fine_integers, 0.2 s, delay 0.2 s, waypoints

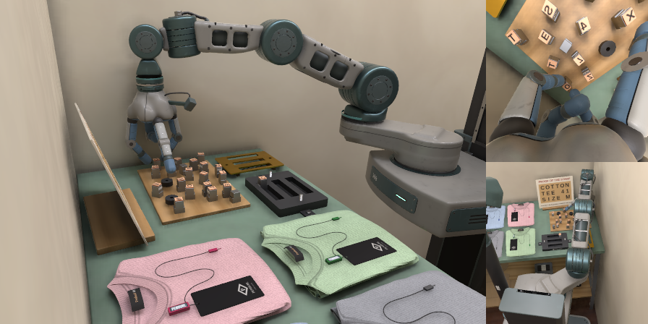R 701 -112 44, 0 0 -100, 96 29 0, 21, tips 0 -20 158, 126 0 136, 0 20 157, 23 0 98. Base. Camera 650 702 353, -18 -91 -37, -98 19 2
70085,-11232,4410,-18715,-25189,32,2090,0,-1988,15760,12621,0,13578,0,2003,15732,2337,0,9798,0,0,0

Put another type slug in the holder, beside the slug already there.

70092,-11233,3898,-18764,-25167,75,2166,0,-1982,15762,12627,0,13572,0,2135,15723,2331,0,9789,8,0,4
